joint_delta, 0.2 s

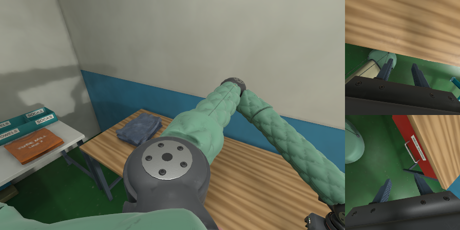R joints 86 54 -123 127 46 -43 -29, 583 -167 910, 26 33 -91, 80 45 39, 61. L joints 89 56 -110 133 75 -75 130, 537 205 1020, 0 0 -100, 77 -63 0, 51. Torso joints 835. Base. Head 83 32. Camera 74 89 1617, 10 85 -52, 99 -12 -1

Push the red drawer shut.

done
